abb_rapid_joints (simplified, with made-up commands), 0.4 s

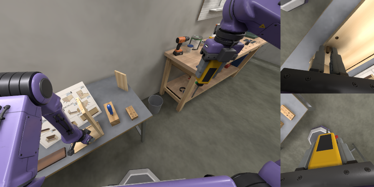R joints 149 56 62 99 -4 -138 -80, 433 -291 520, 1 0 -100, -12 -99 0, 46. L joints 118 6 -13 120 -65 23 12, 385 315 37, 18 -10 -98, 51 86 0, 17. Torso joints 826. Base. Camera 130 -6 760, 67 -5 -74, -8 -100 0
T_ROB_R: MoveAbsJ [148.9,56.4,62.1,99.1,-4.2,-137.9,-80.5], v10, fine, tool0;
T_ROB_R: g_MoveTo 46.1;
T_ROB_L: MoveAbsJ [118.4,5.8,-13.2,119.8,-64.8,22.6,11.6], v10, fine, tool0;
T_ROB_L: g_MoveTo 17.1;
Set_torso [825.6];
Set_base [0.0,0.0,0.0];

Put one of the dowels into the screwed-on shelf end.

T_ROB_R: MoveAbsJ [148.9,56.2,62.1,98.9,-4.1,-138.0,-80.4], v10, fine, tool0;
T_ROB_R: g_MoveTo 36.2;
T_ROB_L: MoveAbsJ [118.7,5.9,-13.3,120.0,-65.0,22.6,11.6], v10, fine, tool0;
Set_base [-0.1,0.0,0.0];
